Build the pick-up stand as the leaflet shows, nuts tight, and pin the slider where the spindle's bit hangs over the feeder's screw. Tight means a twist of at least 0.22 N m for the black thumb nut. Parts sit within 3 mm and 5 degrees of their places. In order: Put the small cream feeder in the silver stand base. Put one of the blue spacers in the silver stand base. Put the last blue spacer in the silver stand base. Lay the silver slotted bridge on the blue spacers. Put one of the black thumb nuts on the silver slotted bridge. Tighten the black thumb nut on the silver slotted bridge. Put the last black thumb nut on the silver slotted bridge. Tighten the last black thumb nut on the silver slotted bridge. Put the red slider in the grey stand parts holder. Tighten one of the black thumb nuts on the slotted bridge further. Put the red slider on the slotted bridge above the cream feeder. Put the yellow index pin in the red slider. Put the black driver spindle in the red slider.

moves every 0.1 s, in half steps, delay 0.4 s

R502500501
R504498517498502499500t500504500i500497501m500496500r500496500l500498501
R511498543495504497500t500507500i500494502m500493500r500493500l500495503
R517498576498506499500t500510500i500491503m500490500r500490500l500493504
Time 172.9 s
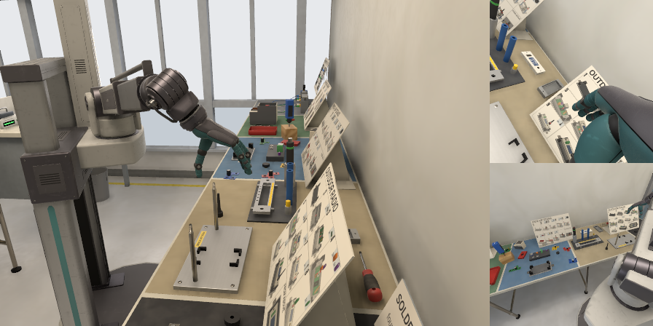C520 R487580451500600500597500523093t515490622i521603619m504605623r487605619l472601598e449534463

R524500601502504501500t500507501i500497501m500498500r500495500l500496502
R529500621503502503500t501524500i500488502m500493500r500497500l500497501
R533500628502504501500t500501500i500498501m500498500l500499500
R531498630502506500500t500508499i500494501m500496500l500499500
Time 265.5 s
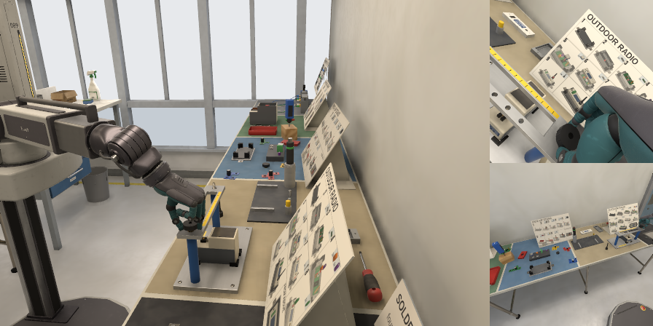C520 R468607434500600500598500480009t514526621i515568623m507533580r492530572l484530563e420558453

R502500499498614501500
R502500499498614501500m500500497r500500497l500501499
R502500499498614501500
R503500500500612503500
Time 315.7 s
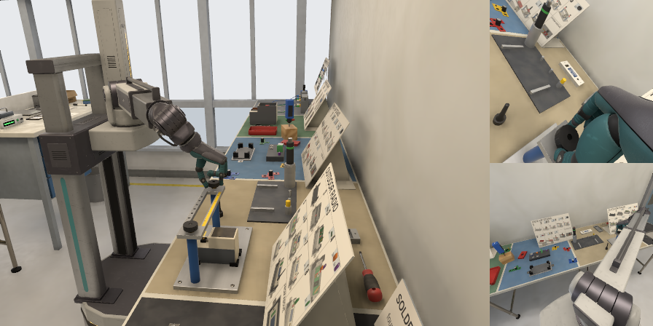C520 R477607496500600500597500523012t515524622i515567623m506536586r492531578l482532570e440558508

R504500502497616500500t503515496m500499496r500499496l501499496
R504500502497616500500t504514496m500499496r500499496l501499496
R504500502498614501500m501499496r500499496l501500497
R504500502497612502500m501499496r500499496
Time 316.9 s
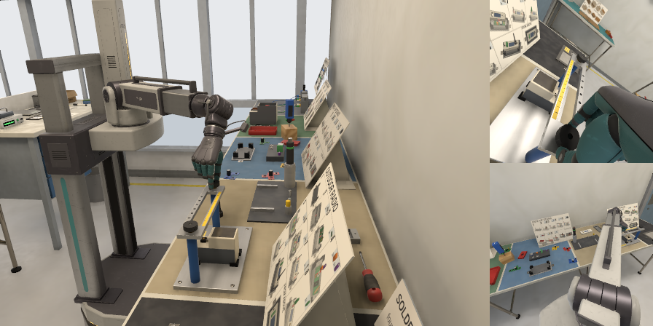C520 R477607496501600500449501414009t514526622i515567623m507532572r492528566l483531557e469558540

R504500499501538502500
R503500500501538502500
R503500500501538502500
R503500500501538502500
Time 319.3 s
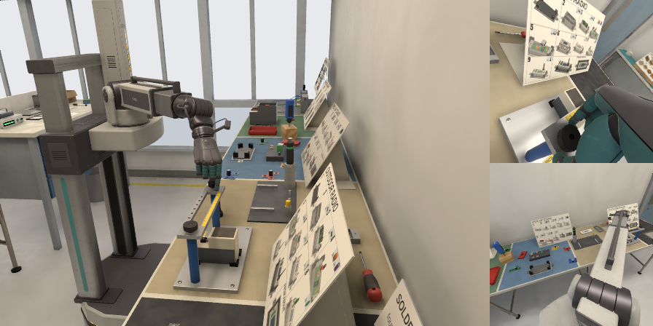C520 R477607496499600501548501412023t515518622i515577623m507534583r492531576l482532566e447558539

R502498499502386496500t500505500i500495500
R503498500503394498500t500508500i500492500r500499500
R503498500503430498500t500510500i500490500
Rt500510500i500494500
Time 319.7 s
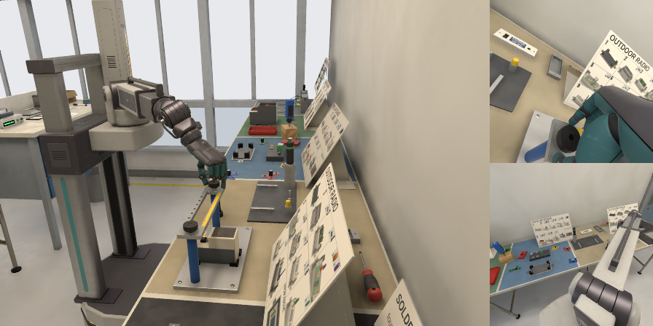C520 R477607496499600499597501475023t515518622i515577623m507536586r492532578l482532570e438558522

Rt499498500i500495500
Rt499502499
R503502500501506502500t500508497i501491499m500499497r500499497l501500498
R502502499501544502500t501515496i502487498m500498496r500499496l501499496
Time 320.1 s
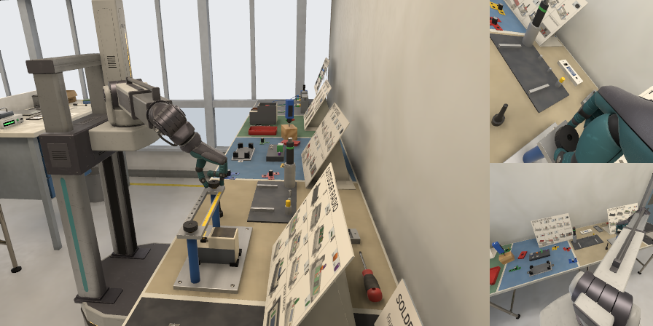C520 R477607496500600500597500525012t516525623i515568623m507536587r492531578l482532570e440558508

R502500499498588501500t501515496m500498496r500499496l502499496
R501500502498610501500m500498496r500499496l502499496
R501500502498614501500m500498496r500499496l501499496
R501500502498614501500t503514496i501488497m500499496r500499496l501499496
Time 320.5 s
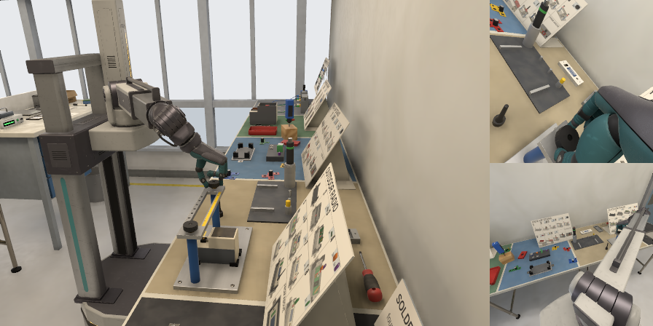C520 R477607496500600501599500513011t515524622i515566623m507535584r492531576l482532568e439558511

R501500502497614500500m500499496r500499496l501499496
R501500502497614500500i502487497m500499496r500499496l501500497
R501500502497614502500i502486497m500499496r500499496l500500498
R503500500498614504500m500499496r500499496l500500498
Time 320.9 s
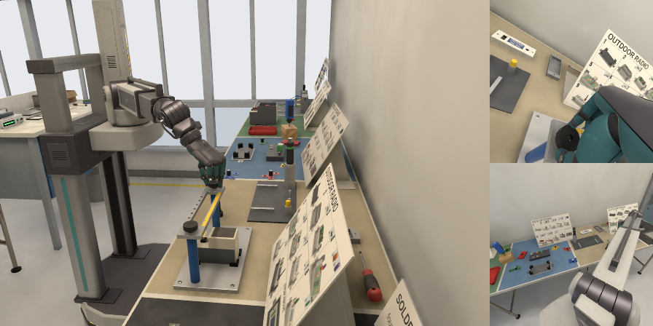C520 R477607496500600502578501437009t514525622i515566623m507533580r492529572l484530563e440558531

R504500502498614504500
R503500500500616503500t503512497m500500497r500500497l500501499
R503500500500610503500
R504500502500584503500
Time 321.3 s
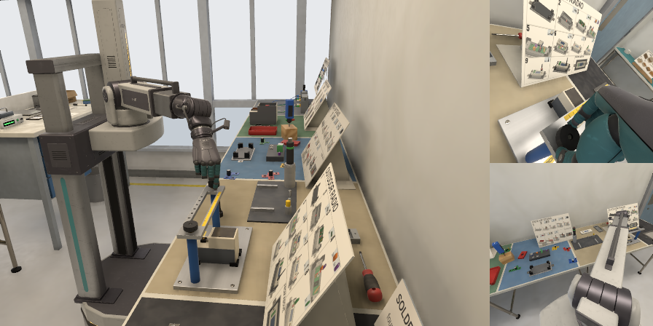C520 R477607496501600501508501400009t515526622i515567623m507532575r492528568l484530559e455558542

R504500502500556503500m500501498r500500497l500500499
R504500502501542502500
R504500502502538503500
R504500502502538503500
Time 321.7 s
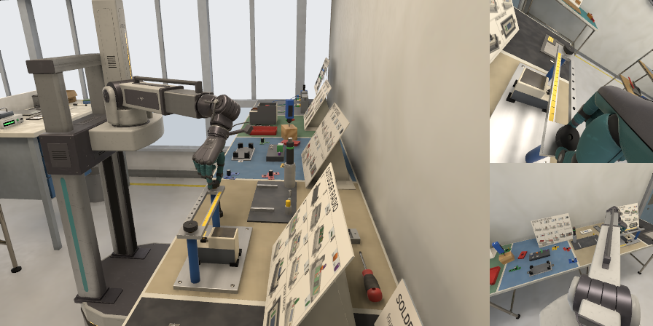C520 R477607496501600500438500421009t515526622i515567623m507532572r492528566l483531557e473558538

R503500500501538502500
R503500500500538500500
R504500502501540502500
R504500502503540500500
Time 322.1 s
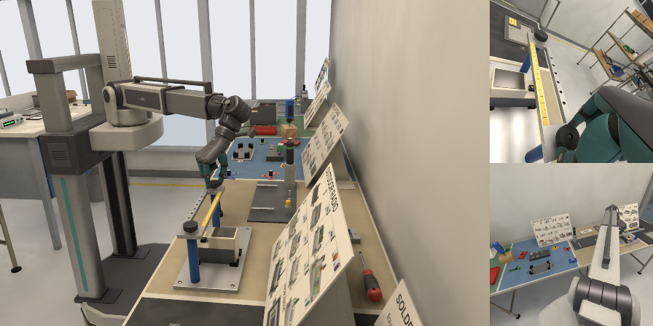C520 R477607496500600500418500442009t515526622i515568623m507533570r492528564l483531556e479558533

R503500500503538500500
R503500500501538502500
R504500502501534502500t502509498i501489498r500501499
R504500502502520499500t501503499i501496499r500500499
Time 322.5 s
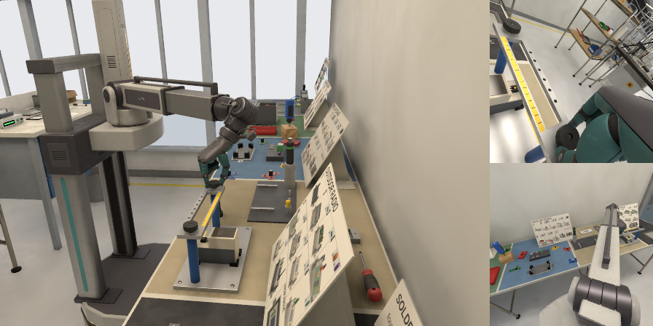C520 R477607496500600499406500467009t515526622i515568623m507533570r492528564l483531556e484558527

R503500500502496499500t500499500i500501500r500499500
R503500500500452500500r500499500
R503500500500412500500t500499500
R502500503500392500500t500499500i501500500
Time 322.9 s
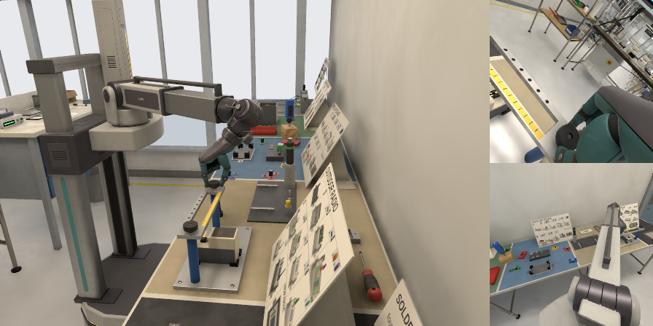C520 R477607496500600500401500489009t516526622i515568623m507533570r493528564l483531556e486558521

R503498500500386500500t500496500i501501500
R503498500500386500500t499493500i500506500m500500504r500500503l500500503
R501500502499386498500m500501505r499502507l500500508
R501500502499386498500t500497500m500502511l500500506
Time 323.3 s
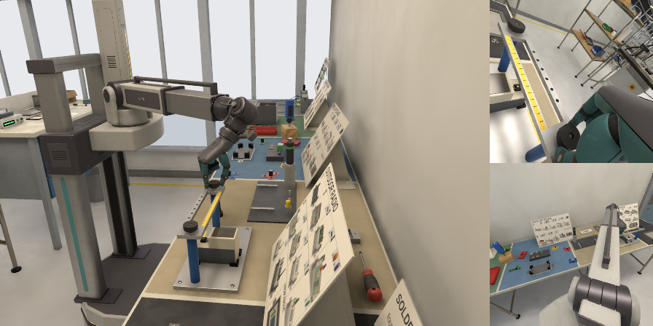C520 R477608496500600501420501441013t516524622i515571623m507533570r493527564l483531556e479558533

R500500500499386498500m500501506r499501505l500501509
R500500500498386497500r500501503
R500500500499388496500m499501503r500501503l500501505
R500498500500388497500m499502504r500501503l500502504
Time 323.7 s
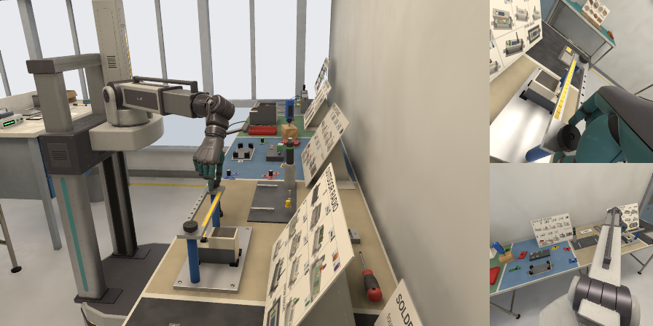C520 R477607496499600501499501400022t515518622i515577623m507534579r492529571l483530563e460558542

R502498499500386497500m500501503l500501502
R502498499500386497500m500501503r499501502l500501502
R502500499500386497500t500501500i500498500m500501504
R502500499502386496500t500505500i500495500
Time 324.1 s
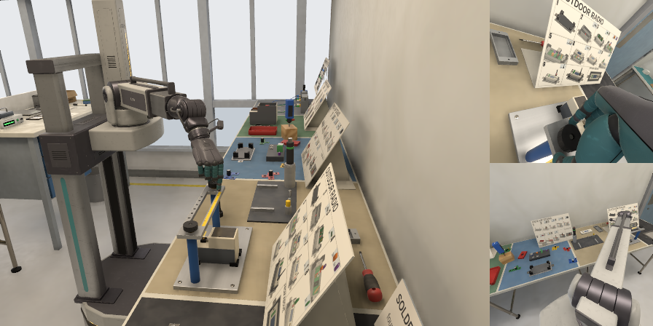C520 R477608496499600501565501424023t515518622i515577623m506535582r492530576l482531568e443558536

R502500499503394498500t500508500i500492500l500500501
R502498499502430499500t500510500i500490499
Rt500510500i500494500
Rt499497500i500496500
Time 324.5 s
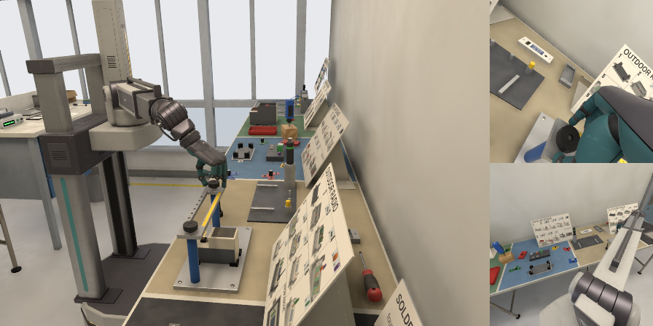C520 R477608496499600499600501495021t515520622i515575623m506536586r491531578l482532570e438558517

Rt500502499i501498500m500500499
R504500502503506500500t500508497i501492499m500499497r501499496l501500498
R503500500503546500500t501515496i502488498m500498496l502499496
R501500502500588500500m500498496r500499496
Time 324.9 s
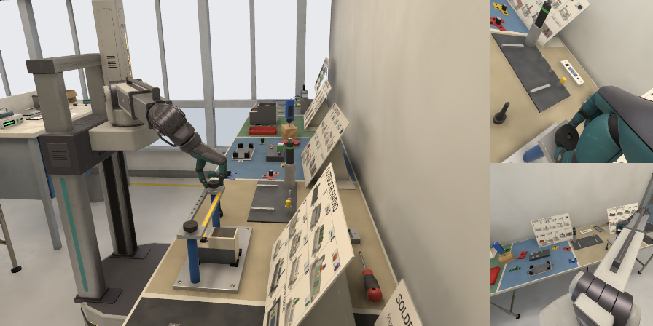C520 R477607496500600499597500525013t516525623i515569623m506536587r491531578l481532570e440558508

R501500502498610501500t502517495i502487497m500498496r500499496l502500496
R501500502498614501500t503516496i501486497m500498496r500499496l502500496
R504500502498614501500m500499496r500499496l501500496
R502500503497614500500m500499496r500499496l501499496
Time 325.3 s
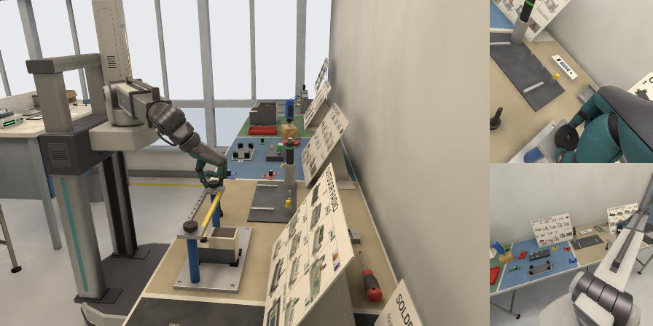C520 R477607496500600501599500484010t514526622i516567623m506534582r492530575l483531566e438558516

R504500502496614501500t504515496m500499496r500499496l500499496
R504500502497614502500m500499496r500499496
R503500500498614504500m500499496r500499496l500500498
R503500500500614503500m500499496r500500496l500501498
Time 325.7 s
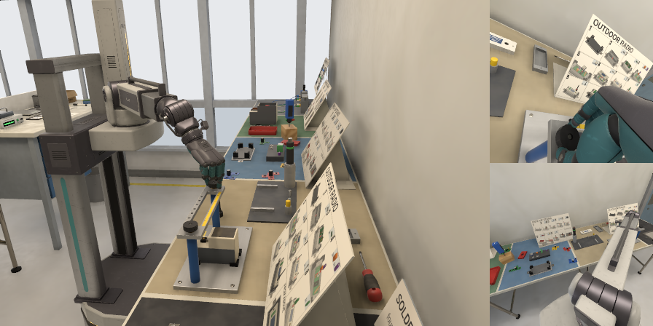C520 R477607496500600502564501423009t514526622i515567623m506533578r492529571l483531561e442558535

R503500500498616501500
R503500500498616504500m500500497r500500497
R504500502500616503500
R506500501500610503500
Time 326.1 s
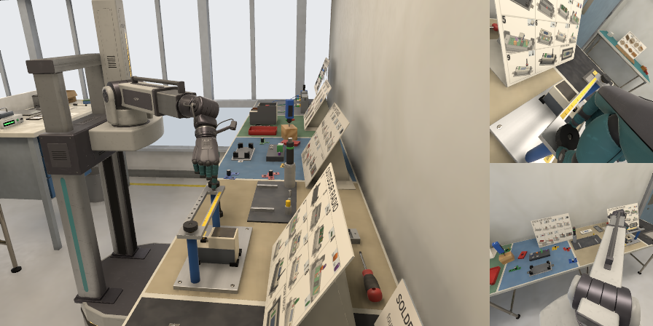C520 R477607496501600501487501401008t515526622i515568623m507532573r492528566l483530558e460558542

R504500499501584504500
R503500500502556503500
R503500500501542502500
R503500500501538502500
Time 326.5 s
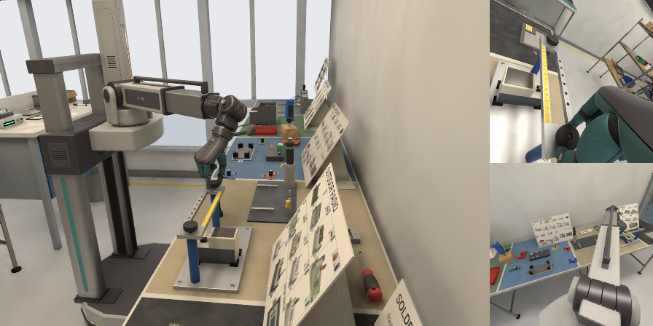C520 R477607496501600499419501442008t515527622i515568623m507532571r492528564l483531556e479558534

R503500500503538500500
R503500500503536500500t503510497i502488498r500501499
R503500500501522502500t501504499i501496499r500500499
Rt499500500i500501500r500499500
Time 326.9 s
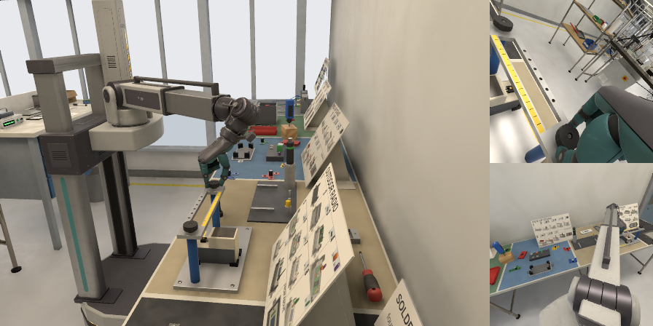C520 R477607496500600499404500473008t515527622i515568623m507532571r492528564l483531556e485558526

R503500500500498500500t500499500r500499500
Rt500499500
R503500500500498500500t501499500i499500500
R503500500500490500500t500497500i500502500
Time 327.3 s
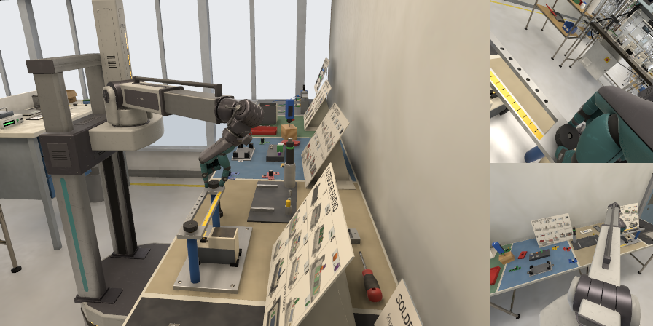C520 R477607496500600500401500489010t515526622i515570623m507532571r492528565l483531557e487558521

R503500500500454500500t500494500i500506500m500500503r500500503l500500504
R500500500500414500500t500493500i501507500m500501506r499503507l500500505
R501500502500392500500i500505500m500503512r499502507l500501509
R501498502500386500500t500498500i500501500r500501505l500500505
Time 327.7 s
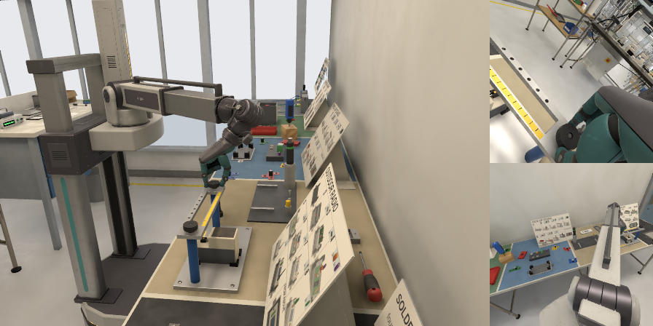C520 R477608496500600500401500486012t515524622i515571623m507532570r492528565l483531557e487558522

R501498502499386498500r500500505l500500506
R500498500499386498500m500501503r500501503l500501506
R500500500499386498500m500501503r500501503
R500500500499386498500
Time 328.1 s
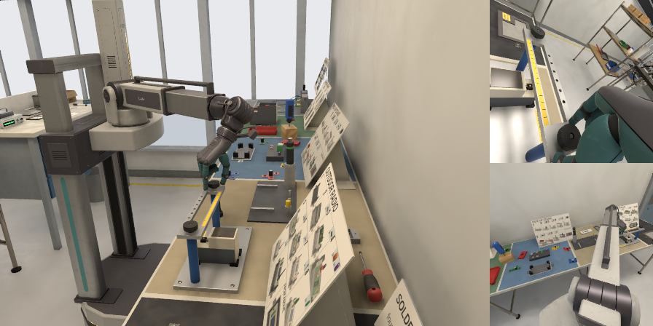C520 R477608496500600501433501426023t515518622i515578623m507534581r492529573l483531564e475558536

R501500502498386497500m499501503r499501501l500501502
R501498502499386496500
R500498500500388497500
R500498497500386497500
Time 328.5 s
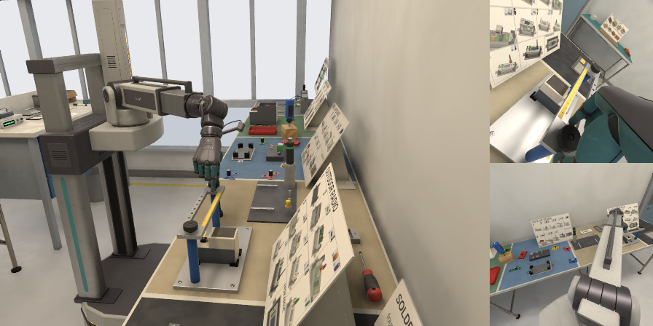C520 R477608496499600501509501400023t515518622i515577623m507535585r492530577l482532569e456558542

R502500499500386497500
R502500499502386496500t500501500i500497500
R502498499502386496500t500505500i500493500
R502498499503394498500t500508500i500491500
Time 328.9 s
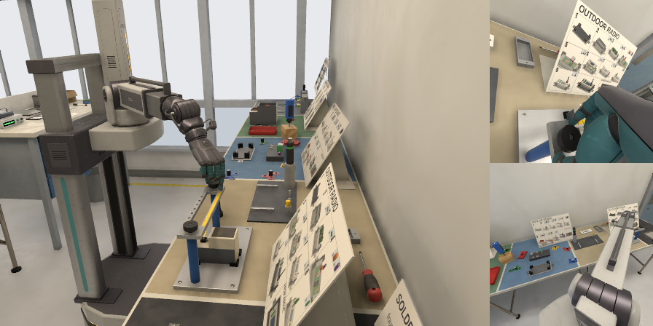C520 R477608496498600500579501438023t515518622i515577623m506536587r491531579l482532570e441558532

R503498500502432499500t500510500i500492500
R500500500502474499500t500510500i500493499
R501500502t500501499i500497500
Rt500505498i501491499m500500498r500499497l501500499
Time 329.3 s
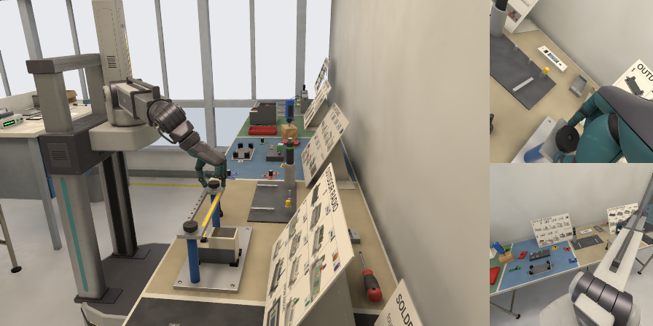C520 R477608496500600499599501514016t515522622i515571623m506536587r491531579l482532570e439558512

Rt501510496i502486497m501498496r501499496l501499496
Rt501513496i502485497m501498496r501499496l502499496
R501500502500524500500t500515496i502485497m501498496r500499496l502499496
R501500502501568502500t500510497i501490498m500498496r500499496l501499496
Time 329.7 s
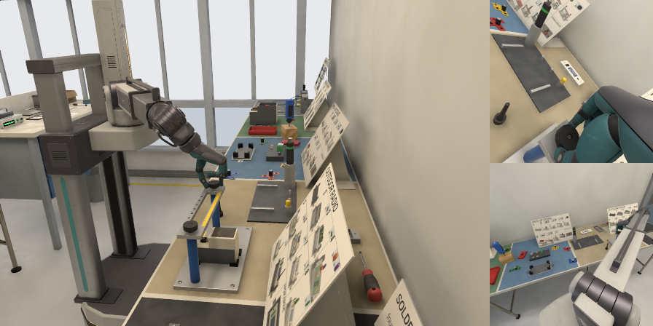C520 R477607496500600499597500525013t515524622i515567623m506536587r491531578l482532570e440558508

R501500502501600502500m500498496r500499496l501499496
R500500500500612500500t503513497i502488498m500499496r500499496l501499496
R500500500497614500500t504516496i502485497m500499496r500499496l501500496
R501500502497614502500t504518495i503483496m500499496r500499496
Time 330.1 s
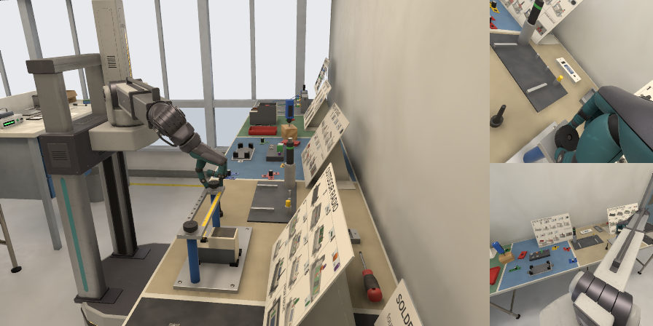C520 R477608496499600501600501494010t514524622i515566623m507533581r492530573l483531564e438558514

R501500502497614502500t504520494i503480495m500499496r500499496l500500498
R502500503498614501500t504522493i503477494m500500496r500500496l500500498
R502500503498614501500t505522492i503476493r500500496l500501499
R502500503497616502500m500500497l500501499
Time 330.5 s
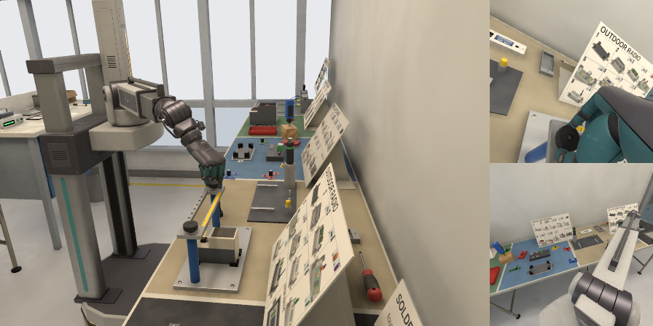C520 R477608496500600501571501430009t514525622i516566623m507532576r492529569l484530559e441558533

R502500503498614504500m500500497r500500497
R504500502500614503500
R504500502500614503500
R504500502500614503500
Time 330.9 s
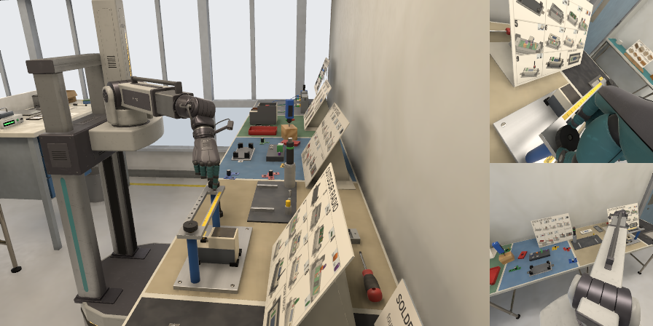C520 R477608496501600501497501400008t514526621i515566623m507532572r492528565l483531557e457558542

R504500502502600503500
R506500501502570503500
R506500501501546502500
R504500502501538502500
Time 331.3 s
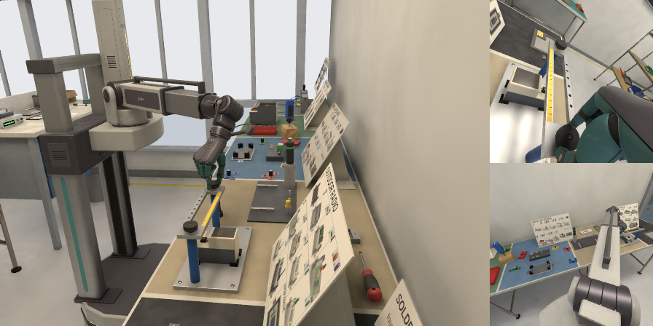C520 R476608496501600499425500434008t515526621i515567623m507532570r492528564l483531556e477558535

R504500502503538500500
R503500500503538500500
R504500499501530502500t502510497i502487497r500500499
Rt499500500i500501500r500500501
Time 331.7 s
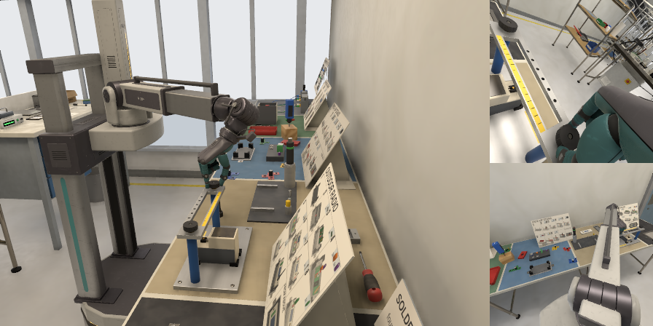C520 R476608496500600499404500473008t515527621i515567623m507532570r492528564l483531556e484558526

R504500502502502499500r499500500
R503500500502498499500t501499500r500500499
R503500500t501499500i500499500r500500499
R503500500500498500500t501498500i500501500
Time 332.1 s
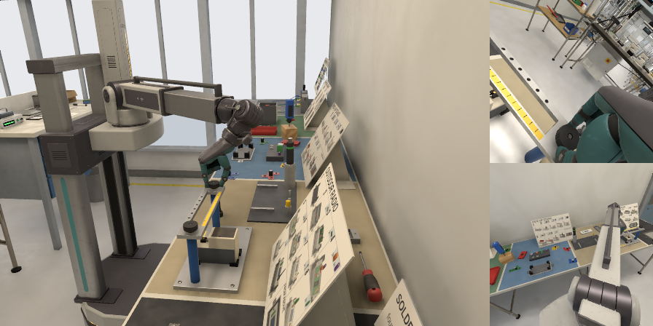C520 R477608496500600500401500489010t515526621i515569623m507532570r492528565l483531556e487559521

R503500500500472500500t500495500i500504500m500500501r500500501
R503500500500430500500t500492500i500509500m500500506r500501506l500500502
R501498502500400500500t499495501m500502510l499500509
R500498503500388500500i500503500m500502507r499502509l500500510
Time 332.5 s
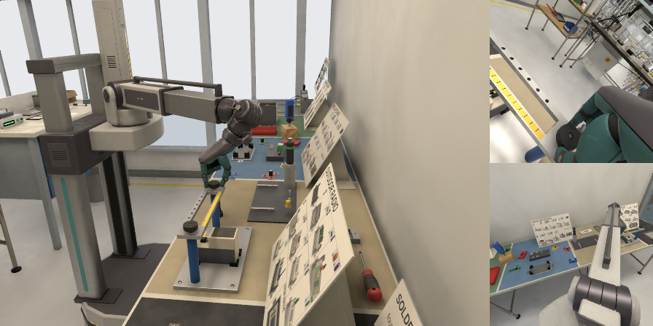C520 R477608496500600500401500488012t515525621i515570623m507532570r492528565l483531556e487558521

R501498502499386498500m500501504r499502507l500501509
R501500502499386498500m499503505r499501503l500500505
R500500500499386498500i500499500m499503505r500501503l500501502
R500500500499386498500m499502504l500501502
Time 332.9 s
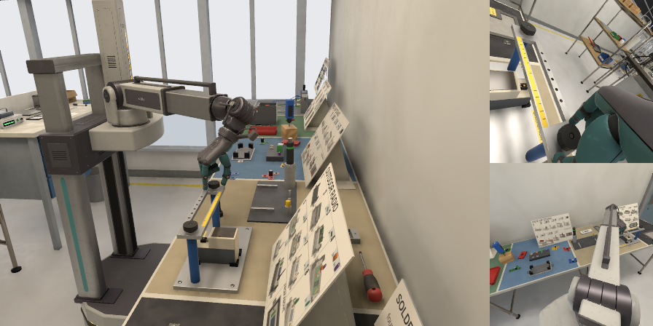C520 R477608496500600501426501433023t515518622i515579623m507533578r492529572l483531564e477558535

R500498500498386497500m500501503l500501502
R501498502498386497500l500501502
R500498500498388497500m500500502
R500500500500388497500m500500502
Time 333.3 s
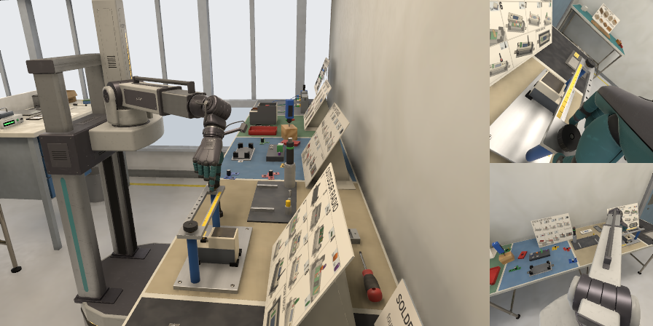C520 R477608496499600502509502400024t515518622i515578623m506536584r492531578l482532569e458558542

R502500499500386497500l500500501
R502498499500386497500
R502498499502386496500t501504500i500499500
R502500499503386498500t501507500i500496500
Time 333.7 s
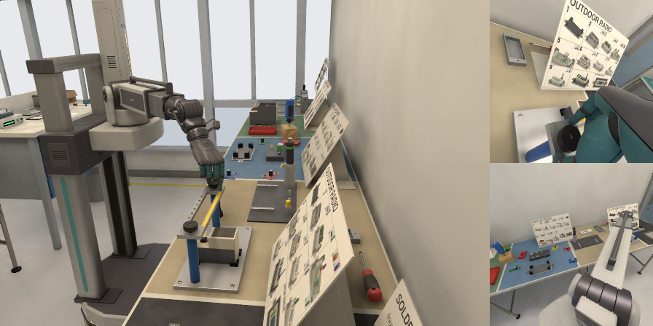C520 R477608497498600500572501431024t515518622i515577623m506536586r492531578l482532570e442558534

R502500499503410498500t500510500i500492500
R502498499502454499500t500511500i500490500
Rt499499499
Rt499498499i501493499
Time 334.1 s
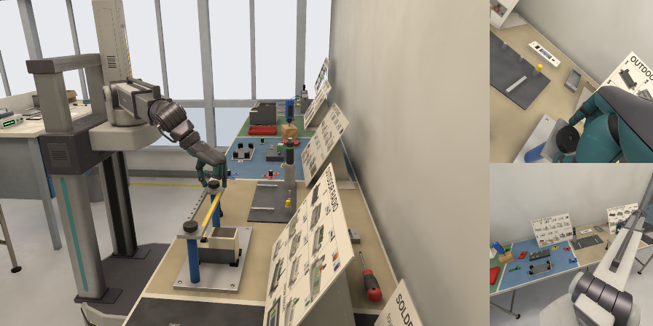C520 R477608496499600499600501505020t515521622i515576623m506536587r492531579l482532570e439558514

Rt500509497i501493499m500500499r500500499
R503500500503524500500t501520495i502486497m500499496r500499496l501499497
R501500502501568502500m500498496
R501500502500600500500t501518495m500498496r500499496l502499496
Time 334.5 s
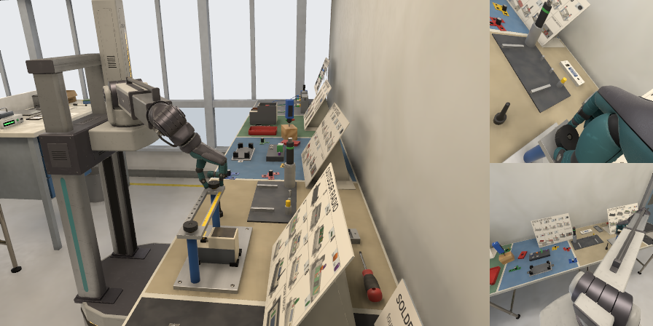C520 R477608496500600499597500525014t516523622i515567623m506536587r492531579l482532570e440558508

R501500502497612500500t503519494i502484497m500498496r500499496l502499496
R503500500498614501500t504521494i502481496m500498496r500499496l502500496
R503500500498614501500t505523492i503478494m500499496r500499496l501499496
R503500500498614501500t505525491i503476493m500499496r500499496l501499496
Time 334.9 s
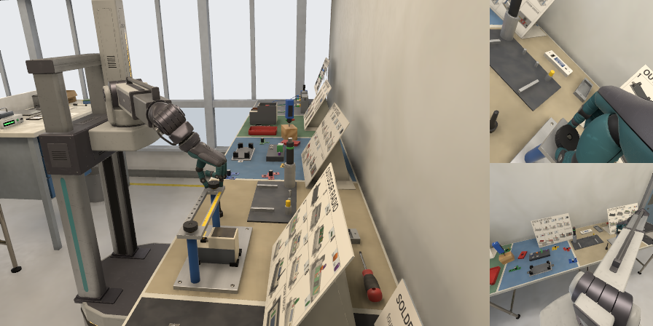C520 R477608496500600501599501484010t514526622i516567623m506534583r492530575l483531567e438558519

R502500503497614502500t505527490i504476493m500499496r500499496
R504500502497616502500t505526490i504475493m500499496r500499496l500500498
R503500500497616502500t505525491m500499496r500499496
R503500500497614502500
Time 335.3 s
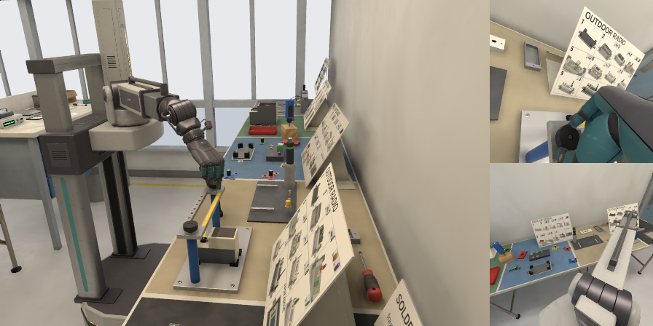C520 R477608496500600502556501417009t514526622i515567623m506533578r492529571l484530561e444558537

R503500500500614503500m500500497r500500496l500501499
R503500500500614503500
R503500500501616504500
R504500502501600504500t505525491m500501498r500501497l500501500
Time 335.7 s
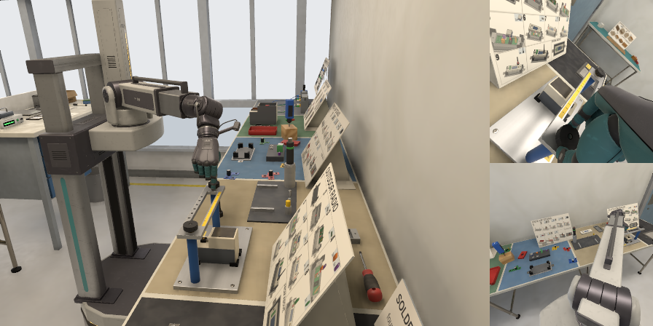C520 R477608496501600500467500406008t515527622i515567623m507532573r492528567l483530559e462558542

R503500500502568503500
R503500500501548502500
R503500500501540502500
R503500500501538502500
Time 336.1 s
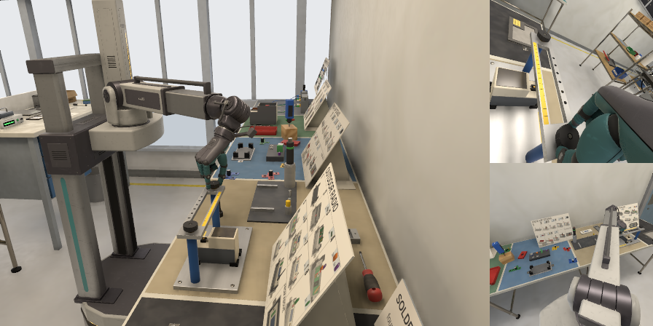C520 R477608496501600499415500448008t515527622i515568623m507532571r492528565l483531557e480558532

R503500500503538500500
R503500500502530499500t502513496i502487497
Rt499500500i500501500r500500501
R503500500501502502500t500499500r500500501
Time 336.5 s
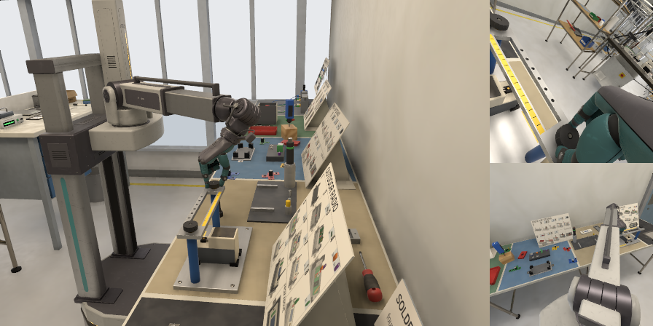C520 R477608496500600499402500480008t515527622i515568623m507533570r492529564l483531557e485558525

R503500500501498502500r500500499
Rt501499500i500499500r500500499
R501500502500498500500i500501500
R501500502500472500500t500495500i500504500m500500501r500500501
